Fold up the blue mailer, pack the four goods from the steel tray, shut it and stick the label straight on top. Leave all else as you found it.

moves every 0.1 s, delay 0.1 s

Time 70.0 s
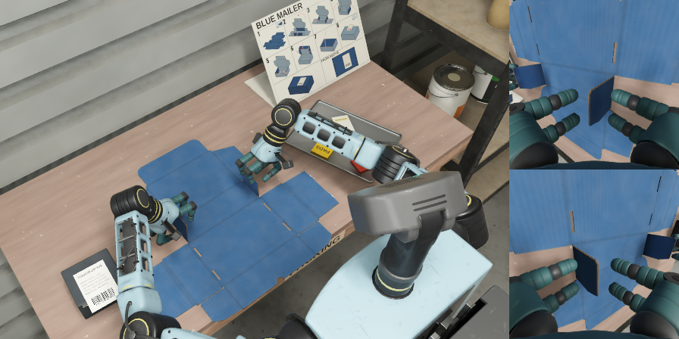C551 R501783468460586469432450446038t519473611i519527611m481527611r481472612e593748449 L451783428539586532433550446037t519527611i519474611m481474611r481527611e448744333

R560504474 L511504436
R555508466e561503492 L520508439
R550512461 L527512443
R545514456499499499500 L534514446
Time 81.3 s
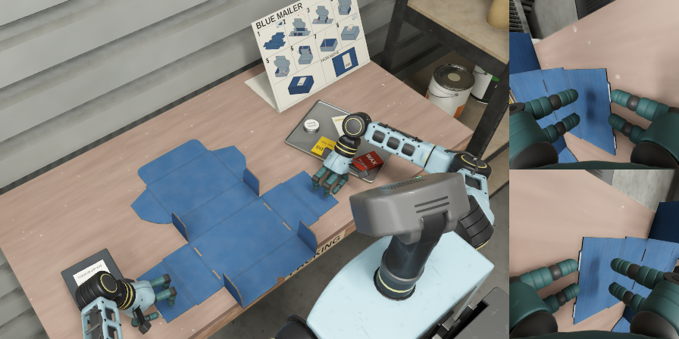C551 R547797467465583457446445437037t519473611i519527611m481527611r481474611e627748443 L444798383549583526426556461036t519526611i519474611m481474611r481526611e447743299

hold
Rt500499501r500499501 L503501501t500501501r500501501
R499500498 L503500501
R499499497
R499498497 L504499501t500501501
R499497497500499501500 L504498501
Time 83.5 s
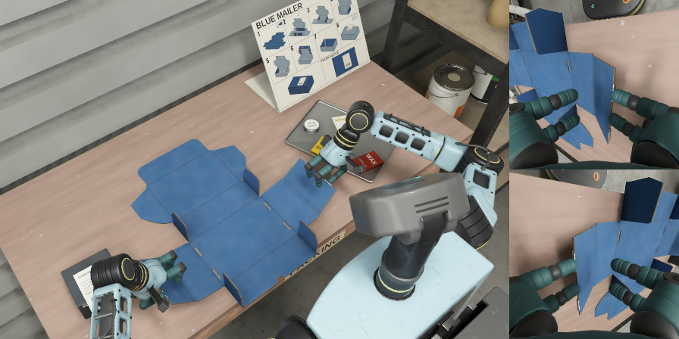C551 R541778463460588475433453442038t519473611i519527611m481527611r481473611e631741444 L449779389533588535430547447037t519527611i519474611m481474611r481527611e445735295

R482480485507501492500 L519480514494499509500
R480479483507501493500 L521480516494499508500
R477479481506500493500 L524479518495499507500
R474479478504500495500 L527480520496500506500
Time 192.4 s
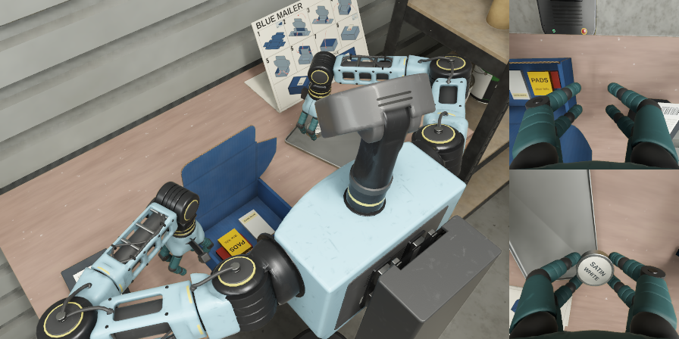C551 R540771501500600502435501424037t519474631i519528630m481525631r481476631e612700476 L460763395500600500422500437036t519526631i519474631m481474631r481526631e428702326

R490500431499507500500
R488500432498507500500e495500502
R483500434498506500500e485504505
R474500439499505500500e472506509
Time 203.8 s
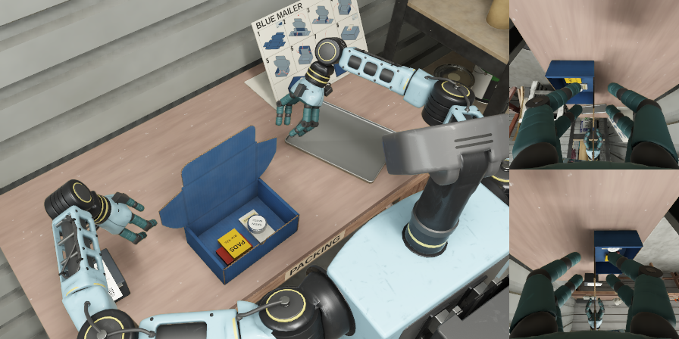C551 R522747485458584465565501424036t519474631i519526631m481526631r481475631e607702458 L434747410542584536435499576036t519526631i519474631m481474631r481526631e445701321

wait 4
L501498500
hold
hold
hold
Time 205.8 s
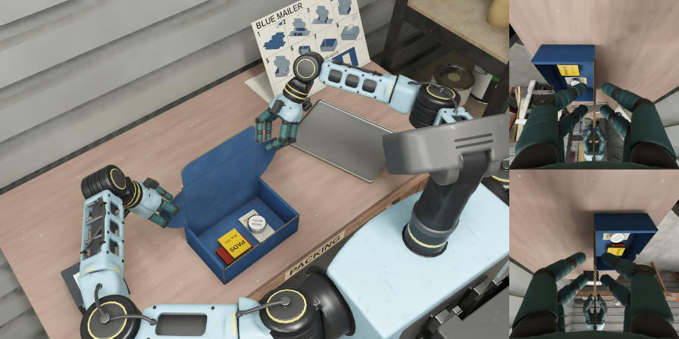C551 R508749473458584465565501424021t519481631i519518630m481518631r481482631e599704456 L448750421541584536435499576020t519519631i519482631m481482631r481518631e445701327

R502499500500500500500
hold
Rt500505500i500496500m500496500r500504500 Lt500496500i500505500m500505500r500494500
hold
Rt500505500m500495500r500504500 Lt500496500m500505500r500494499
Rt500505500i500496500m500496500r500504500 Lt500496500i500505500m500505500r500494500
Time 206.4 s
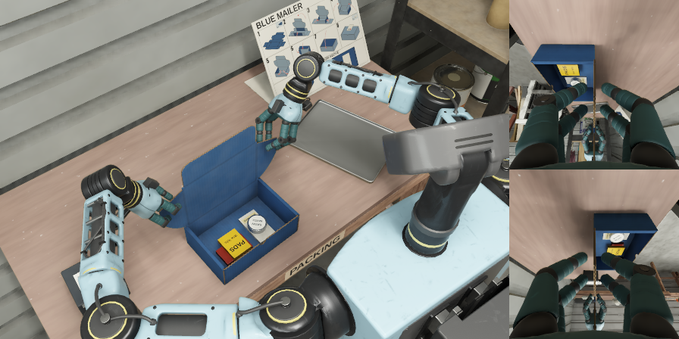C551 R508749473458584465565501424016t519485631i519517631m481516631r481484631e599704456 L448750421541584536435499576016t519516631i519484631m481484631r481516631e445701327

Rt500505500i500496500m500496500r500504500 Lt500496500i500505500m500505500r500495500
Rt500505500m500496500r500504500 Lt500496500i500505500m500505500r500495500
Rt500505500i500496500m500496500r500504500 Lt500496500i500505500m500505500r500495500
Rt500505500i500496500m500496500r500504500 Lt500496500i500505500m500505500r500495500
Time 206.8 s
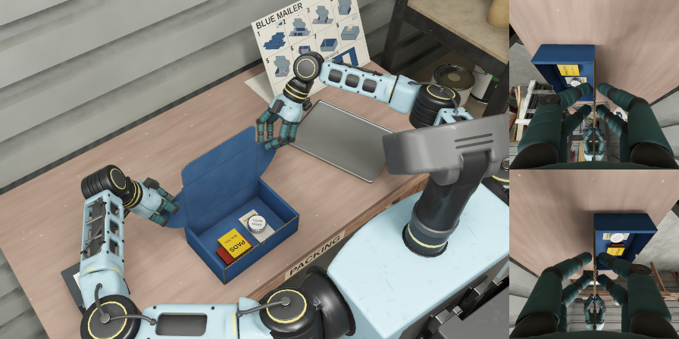C551 R508749473458584465565501424006t519490631i519512631m481512631r481488631e599704456 L448750421541584536435499576006t519512631i519489631m481489631r481510631e445701327

Rt500504500m500496500r500504500 Lt500496500i500505500m500505500r500495500
Rt499500500i500496500m500501500r500504500 Lt500496500i500499500m500501500r500500499
Rt500499499i500501500r500504500 Lt500496499i500507497m500508497r500491496
Rt500506497i500493497m500492496r500506497 Lt500487493i500522488m500522487r500477487
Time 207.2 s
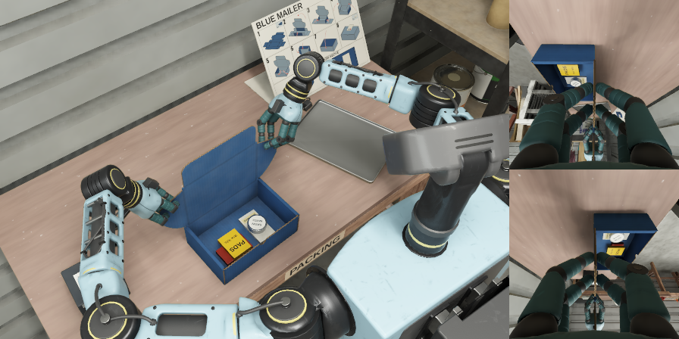C551 R508749473458584465565501424001t518493632i519510631m481510631r481492631e599704456 L448749421541584536435499576001t519508631i519491632m481492632r481508632e445701327

Rt500516492i500479489m500477488r500519489 Lt500480487i500534476m500534476r500466476
Rt500524486i500467478m500466478r500531478 Lt500478485i500536473m500536472r500463472
Rt500524485i500465475m500464475r500533475 Lm500535473
Rr500532476 Lt500479487r500464473
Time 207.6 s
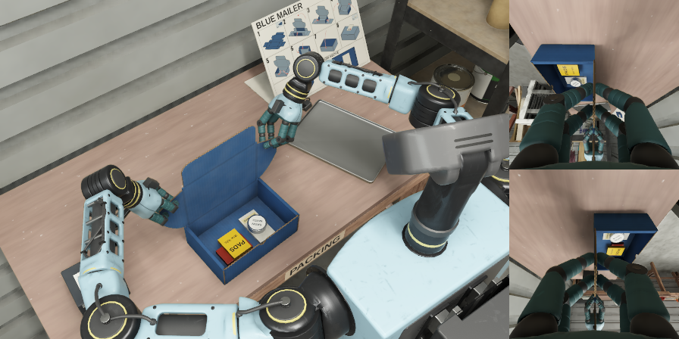C551 R508749473458584465565501424000t519496630i519508630m481508630r481495630e599704456 L448750421541584536435499576000t519506630i519494631m481494631r481506631e445701327

hold
Rm500466476
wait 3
R502499498500503500500 L502499498500498500500
R503499497500506500500 L503499497500494500500
R504499495500513500500 L505499496500488501500
R506499493500518500500 L507499494500482501500
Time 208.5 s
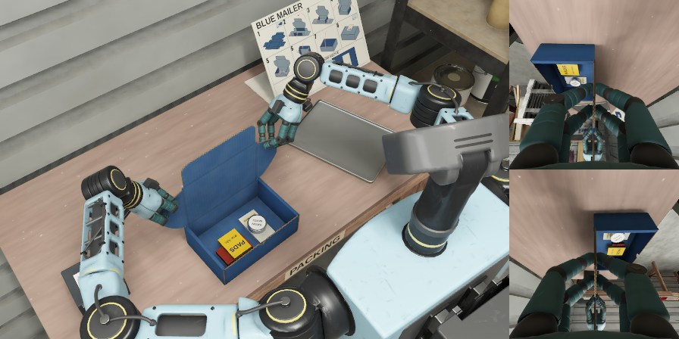C551 R508749472457584466563501423000t519496630i519508630m481507630r481495630e600704457 L448750421540584537433500575000t519506630i519494631m481494631r481506631e445701326

R507499491500522500500e527498503 L509499493500479500500
R507499490500523501500e525496503 L511499493500477500500
R506499489500524501500 L511499494500476500500
R505499489500524501500 L511499495500476500500
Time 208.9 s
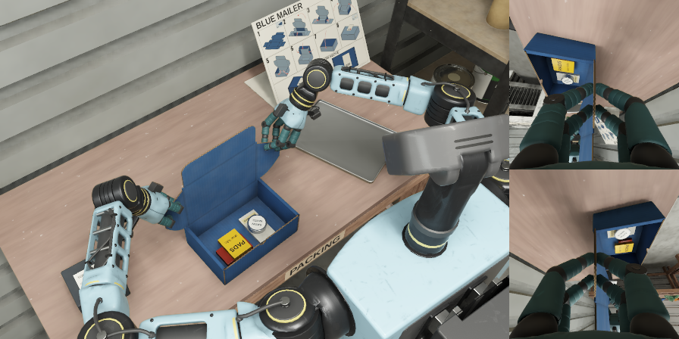C551 R509749470451584477544501410000t519495630i519508630m481507630r481495630e609703458 L450750419531584545418499558000t519507630i519494630m481494631r481506631e445700319

R504499489499524500500 L511499495500476500500
R503500489499524500500 L511499496500476500500
R501500488499524500500 L511500496501476500500
R501500488500525501500 L512500497501475500500
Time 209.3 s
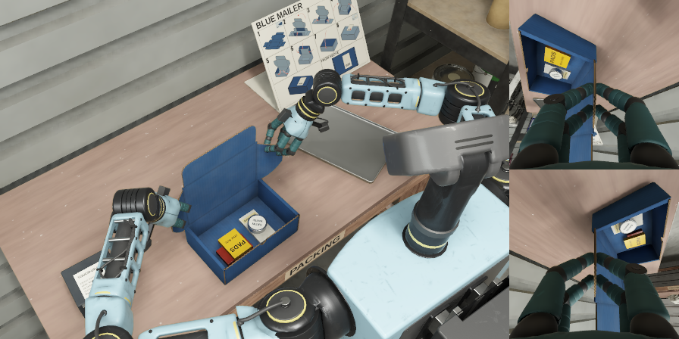C551 R510749467446584493514501401000t519496630i519508630m481507630r481495630e617702458 L453750418515584552404499529000t519507630i519494630m481494631r481506631e446699312

R501500487500525501500 L513500497501475500500
R501500487501524502500 L513500498501476500500
R501500487501524502500 L514500498502476501500
R500501486502524503500 L514501498503476501500
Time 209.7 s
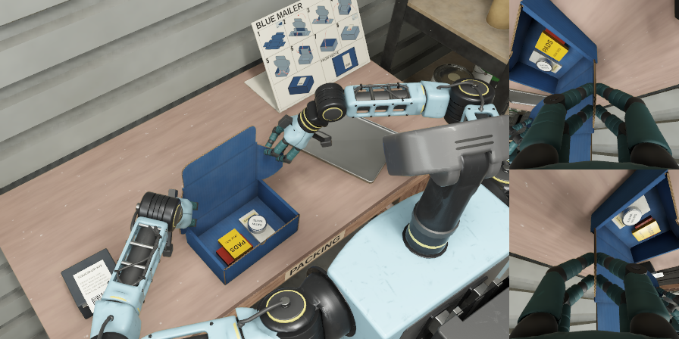C551 R511750464445583508488501401000t519496630i519508630m481507630r481495630e618701458 L456750417501583555400499504000t519507630i519494630m481494631r481506631e446699310

R500501486502524503500 L514501498504476502500e499502510
R499501485502524504500 L515502498504476502500
R499502485502524505500 L515502499505476502500
R499503485503524506500 L515503499505476502500
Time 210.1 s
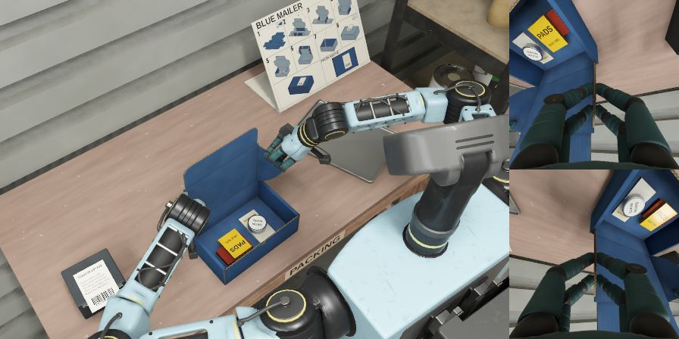C551 R511750459447581527458503409000t519496630i519508630m481507630r481495630e615703458 L460750416482581556404497473000t519507630i519494630m481494631r481506631e446700314

R500504485504523507500 L515504498507477503500
R500504484505523508500 L515505497508478503500
R502506483506521509500e480514496 L516507496510479505500
R503508482508520511500 L517509494512480506500
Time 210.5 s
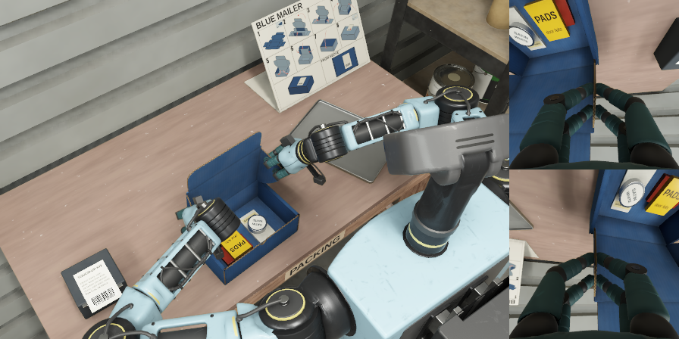C551 R511751456450576542438502422000t519496630i519508630m481507630r481495630e611706457 L464751416467576556413498451000t519507630i519494630m481494631r481506631e446703318

R505512482510517513500 L517512492515483508500
R507514481512514515500 L517515490517486509500
R509517482515509516500 L516518487518491511500
R511520482517505516500 L515520486518495514500e509527505
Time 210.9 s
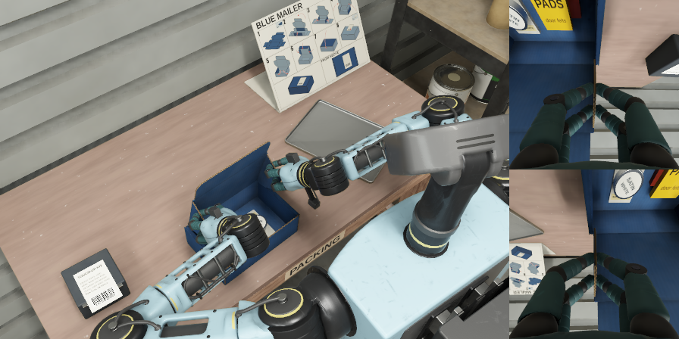C551 R512754450451564559422499437000t519496630i519508630m481507630r481495630e605713455 L469754414449563558425501434000t519507630i519494630m481494631r481506631e447711324

R512523484518502516500 L513523485518498515500e510526502
R512524485519500515500 L511524486518500516500e512526502
R511526487520499514500 L510526487518501517500e512526501
R511526489521498513500 L508526488517502518500e513525503
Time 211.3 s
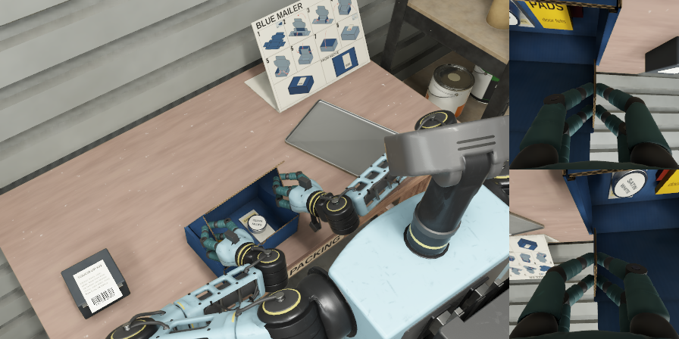C551 R516760445444541572420496440000t519496630i519508630m481507630r481495630e605722452 L474761409438541567427503431000t519507630i519494630m481494631r481506631e451720325

R510526491521497512500 L506526489516503518500e513523504
R508525493520496510500 L504525490513504517500e512520504
R507520495516496508500 L503520492510504514500e509515504
R505514497511497505500 L502514494507503510500
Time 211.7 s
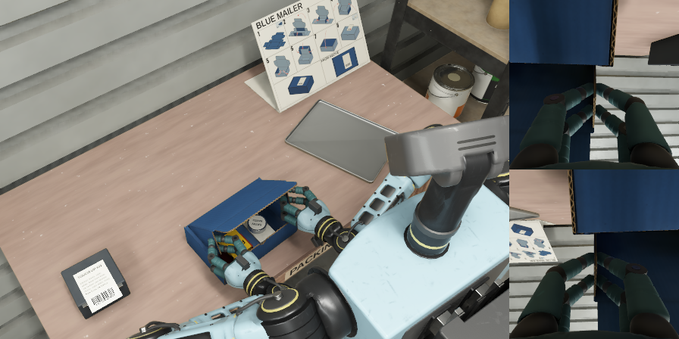C551 R519768442437514577423498437000t519496630i519508630m481507630r481495630e604729447 L476769406435514575425501434000t519507630i519494630m481494631r481506631e455728326

R503508498506498503500
R501504498503499501500 L501503498
R501501499 L501501498500500501500
hold
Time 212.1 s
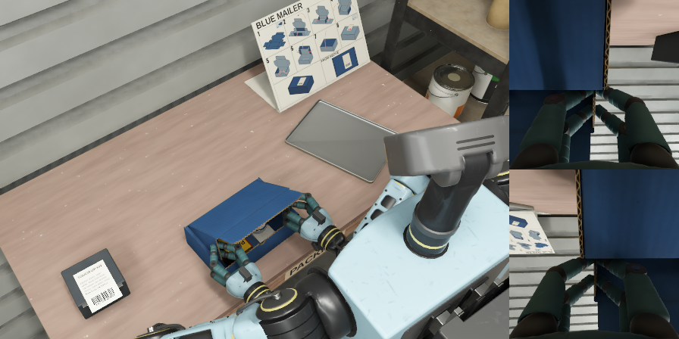C551 R520772442434503575425501434000t519496630i519508630m481507630r481495630e603731446 L477772404436504577423499436000t519507630i519494630m481494631r481506631e457731327

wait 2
Rt500513494i500481490m500481490r500517491
Rt500501500i500501500m500499500r500499500
Rt500498500i500502500m500502500r500498500
Rt500496500i500504500m500504500r500496500
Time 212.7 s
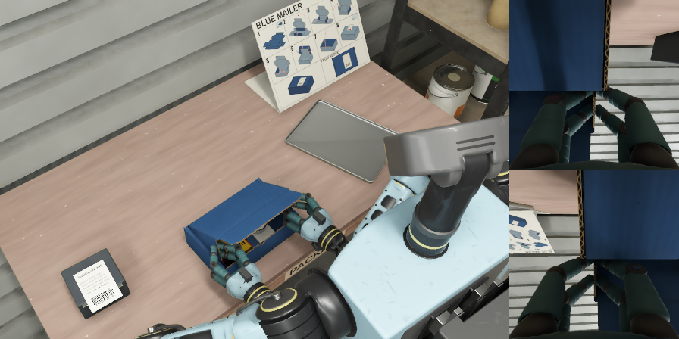C551 R520772441434503575425501434000t519495631i519509631m481508631r481494630e603731446 L477772404436503577423499436000t519507630i519494630m481494631r481506631e457731327

Rt500488500i500510500m500510500r500490500
Rt500482499i500514500m500516499r500483500
Rt500485500i500510500m500511500r500487500
Rt500493500r500492500
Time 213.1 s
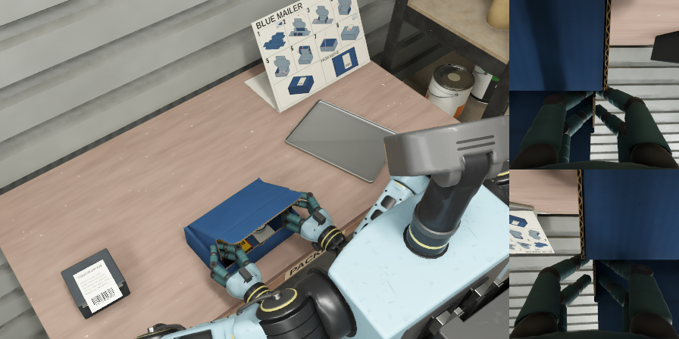C551 R520772441434503575425501434017t519484631i519517631m481517631r481485631e603731446 L477772404436503577423499436000t519507630i519494630m481494631r481506631e457731327

hold
hold
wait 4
R502500498
R505500495
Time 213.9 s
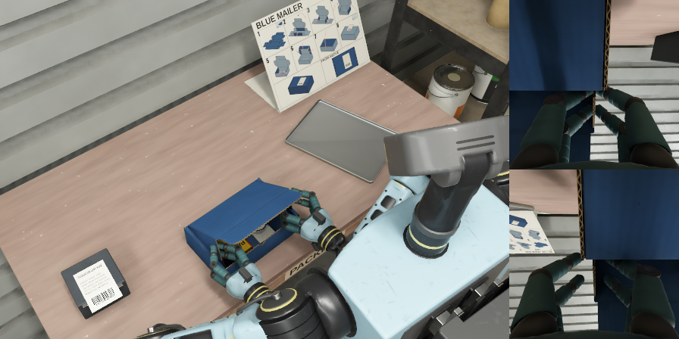C551 R520772441434503575425501434030t519477631i519523631m481523631r481477631e603731446 L477772404436503577423499436000t519507630i519494630m481494631r481506631e457731327

R512499490501500499500e510505497
R520498486501499499500e520508496
R531498494501499499500e535506497
R541499511
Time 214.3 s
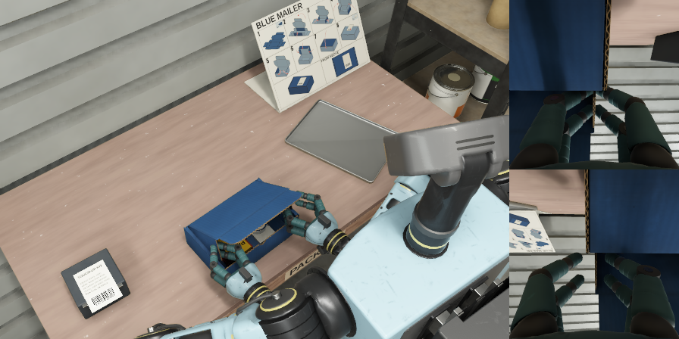C551 R525771438434504575425502434030t519477631i519523631m481523631r481477631e609733445 L477772404436503577423499436000t519507630i519494630m481494631r481506631e457731327

R541498527500497496500
R531494534500493490500
R517490532499490485500
R505487526499488482500
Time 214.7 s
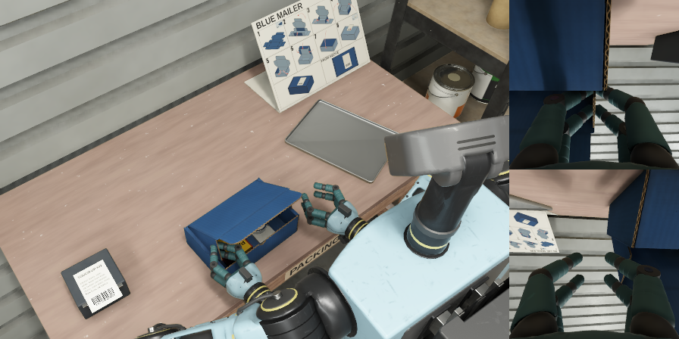C551 R536770448430510570430509429030t519477631i519523631m481523631r481477631e625724449 L477772404436503577423499436000t519507630i519494630m481494631r481506631e457731327

R499487522498487481500
R495487519498486481500e528465504
R494487518498486481500
R494486517498486481500
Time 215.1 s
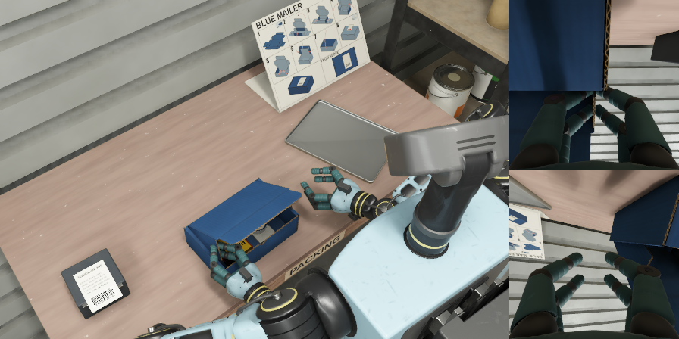C551 R535767454424526560443520420030t519477631i519523631m481523631r481477631e633713452 L477772404436503577423499436000t519507630i519494630m481494631r481506631e457731327

R494485516498485481500
R494485514498485480500
R493485511498486480500
R493484507498486480500e499468504
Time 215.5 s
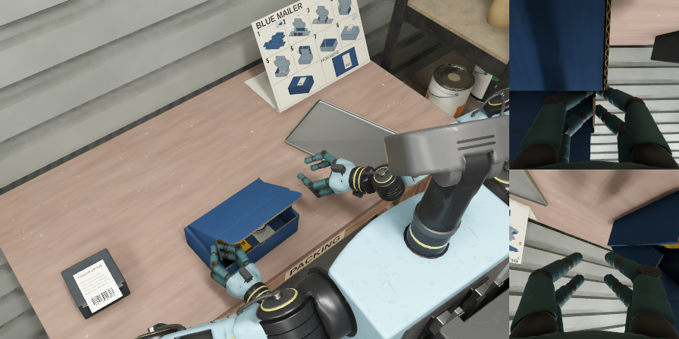C551 R533763459424545546464529412030t519477631i519523631m481523631r481477631e639702452 L477772404436503577423499436000t519507630i519494630m481494631r481506631e457731327

R493484504498486481500e496471504
R492483501498486481500e492471503
R492482498498486481500e488473504 Lt500480488i500534474m500535472
R492482495498486480500e484473505
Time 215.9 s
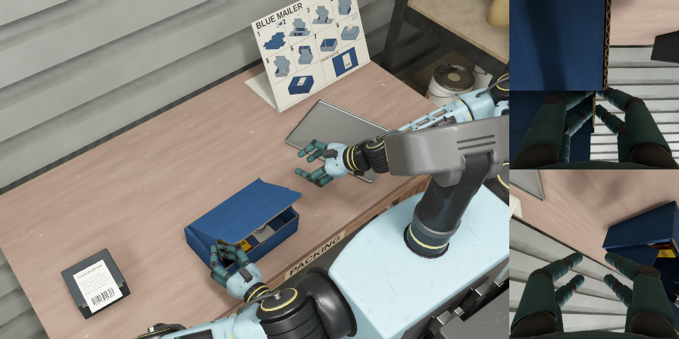C551 R531758461429562533486533407030t519477631i519523631m481523631r481477631e638692453 L477772404436503577423499436000t519507630i519494630m481494631r481506631e457731327

R494485494498488483500e486478504
R496490495
hold
R500499498500499499500
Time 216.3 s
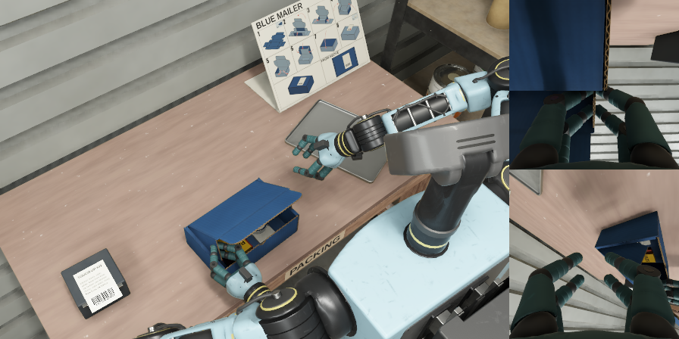C551 R529754459438574524503533406030t519477631i519523631m481523631r481477631e634684455 L477772404436503577423499436000t519507630i519494630m481494631r481506631e457731327

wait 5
R500500499
hold
hold
R497494496499496493500
R494488492499491487500
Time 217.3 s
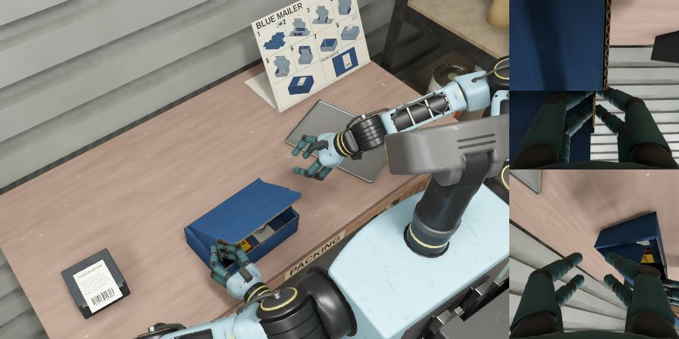C551 R529754459438575523504533406030t519477631i519523631m481523631r481477631e633684455 L477772404436503577423499436000t519507630i519494630m481494631r481506631e457730327

R491482489499487482500
R490482486498486481500
R489482483498486480500
R487483479498486480500
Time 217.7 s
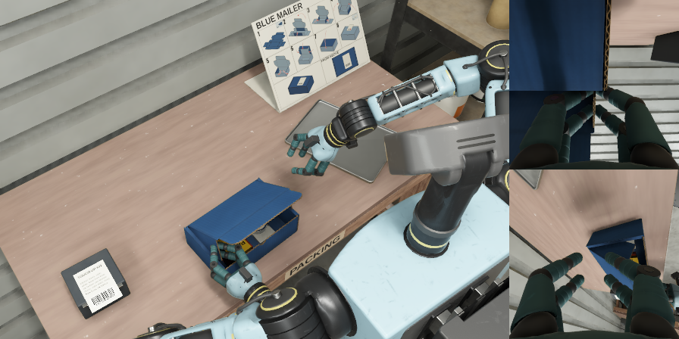C551 R526749456451586514523529407030t519477631i519523631m481523631r481477631e625675455 L477772404436503577423499436000t519507630i519494630m481494631r481506631e457731327

R483485471498486480500
R479488463498486481500
R474493453498487483500
R470497446498489485500e436492487
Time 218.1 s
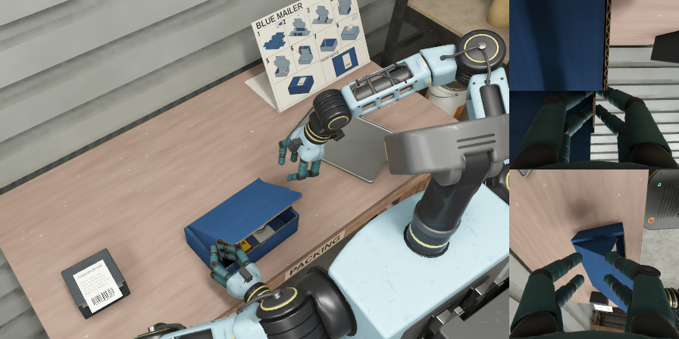C551 R521744446471595506544519412030t519477631i519523631m481523631r481477631e611668455 L477772404436503577423499436000t519507630i519494630m481494631r481506631e457731327

R467500442498490487500e434494482
R466501441499491487500
R467501440499491488500
R468501442499491488500
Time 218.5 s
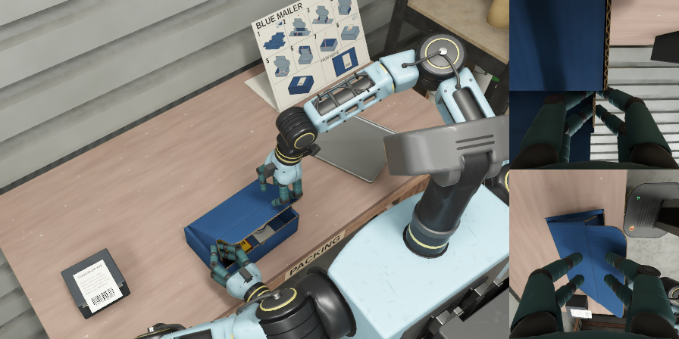C551 R510744426487599502556509418030t519477631i519523631m481523631r481477631e589665449 L477772404436504577423499436000t519507630i519494630m481494631r481506631e457731327

R474503449499492490500e449509471
R481506458498494492500e461509475
R493510470499496496500i500502501
R502513481i500502501
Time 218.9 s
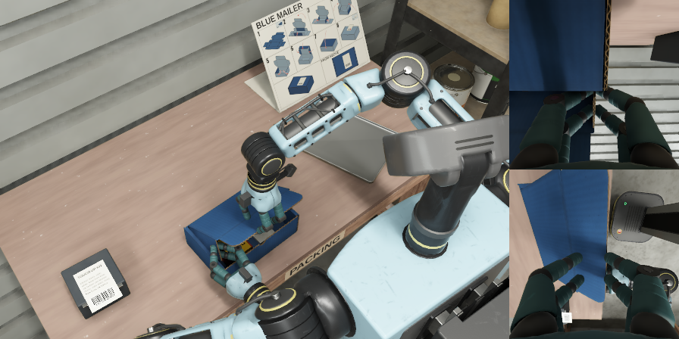C551 R501746409499600500564501423029t519477631i519522630m481523631r481477631e570668439 L476772404436503577423499436000t519507630i519494630m481494631r481506631e457731327

R507515488
R509516491
R508517492
R507518493
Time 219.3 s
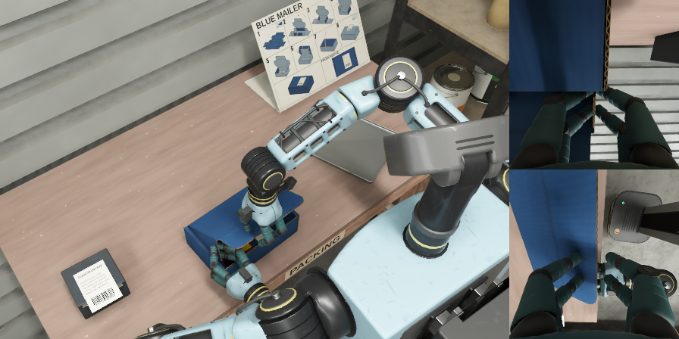C551 R503750405499600500565501424031t519476631i519523631m481523631r481476631e567670438 L477772404436503577423499436000t519507630i519494630m481494630r481506631e457731327

R506519495t500502500i500495499m500496500r500503500
R505517496t500506499i500490497m500491498r500509498
R503511498t500510497i500484495m500485495r500515496
R502504500t500511497r500514495
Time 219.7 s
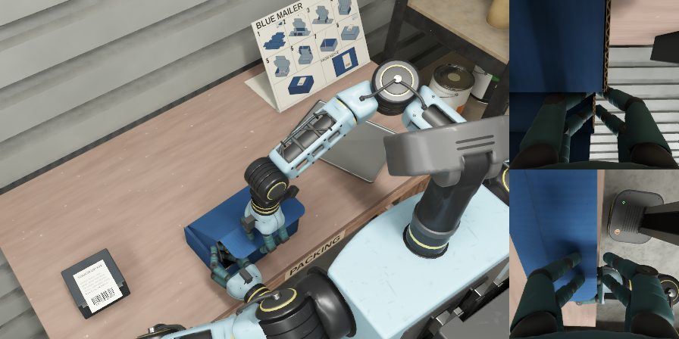C551 R504756403499600501565501424024t519478630i519518630m481518630r481480630e566672438 L477772404436503577423499436000t519507630i519494630m481494630r481506631e457731327

R501495502t500497502i500508502m500508502r500494502
R500489502t500492503e502495500
R500488502t500490504e502494499
R500490503t500491502
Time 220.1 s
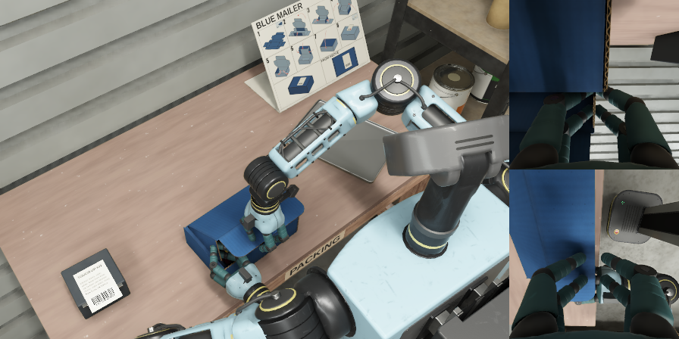C551 R504753404500600500565501424026t519478631i519521631m481521631r481480631e567671438 L476772404436503577423499436000t519507630i519494630m481494630r481506631e457731327

R500495502r500496500
Rr500499500 L501499500
Rr500499500
hold
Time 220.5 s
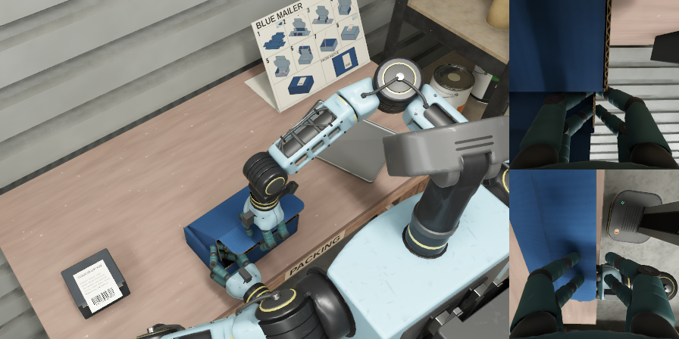C551 R503752404500600500565501424033t519474632i519523631m481523631r481477631e567670438 L476772404436503577423499436000t519507630i519494630m481494630r481506631e457731327

Rt500500501
Rt500501500
Rt500502500 Lt500489495i500519489m500520489r500480489
Lt500499500i500499500m500499500r500499500
Rt500503499 Lt500502500i500498500m500498500r500502500
Lt500504500i500496500m500496500r500504500
Rt500503499 Lt500511500i500489500m500489500r500512500
Rt500503500 Lt500514500i500486500m500486500r500515499
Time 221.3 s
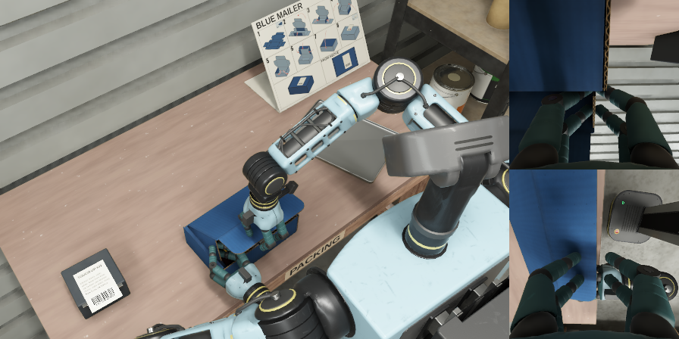C551 R503752404500600500565501424032t519475631i519523631m481523631r481477631e567670438 L476772404436503577423498436002t519509630i519491631m481491631r481509631e457731327

Lt500509501i500489500m500490500r500511500
Rt500502500 Li500495500r500505500
hold
hold
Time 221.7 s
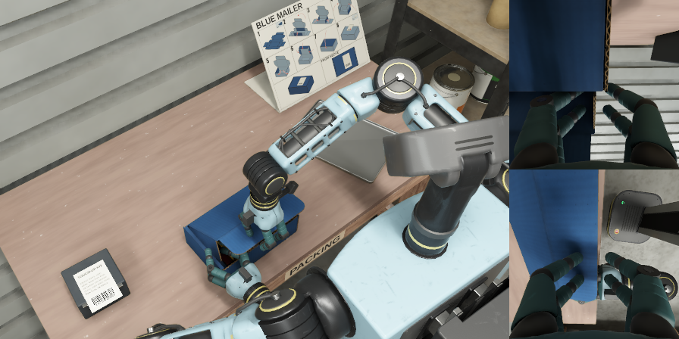C551 R503752404500600500565501424029t518478631i519523631m481523631r481477631e567670438 L476772404436503577423498436026t519521631i519479631m481479631r481522631e457731327

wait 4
L502499498
L505499495
L508499490
L513499483499501501500
Rt500500499 L508498475e501500480
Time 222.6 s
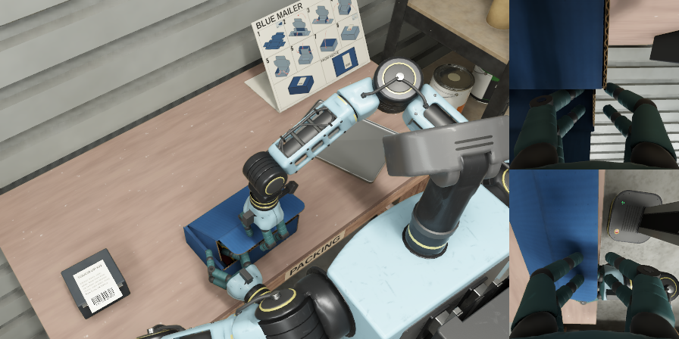C551 R503752404500600500565501424029t519478631i519523631m481523631r481477631e567670438 L477772403436503577423498436026t519521631i519479631m481479631r481522631e457731326

L494498466e496491468
L477497465497502501500e489476460
L463497470494504501500e484461458
Rt500499501 L460496483489507502500
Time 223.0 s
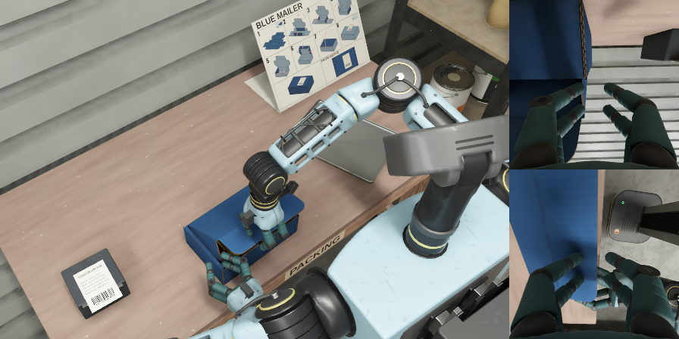C551 R503752404499600500565501424029t518478630i519523631m481523631r481476631e567670438 L476772393437505578422497437026t519521631i519479631m481479631r481522631e456728317

Rr500501500 L463495498485510502500
L470495509482513503500
L474494515480514502500
R502501499 L476494516480514502500
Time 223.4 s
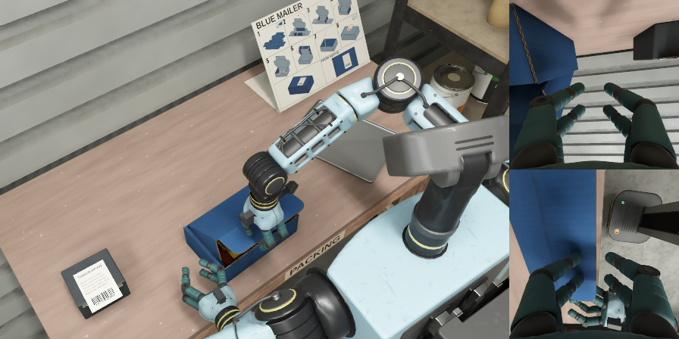C551 R503752404500600500565501424030t518477631i519523631m481523631r481477631e567670438 L462771391447518583415484450026t519521631i519479631m481479631r481522631e451710303

R503503498 L476493516480514502500
R504508496 L477494517480514503500
R505513494t500501500 L479495518480514503500
R506518493 L481496519480514502500
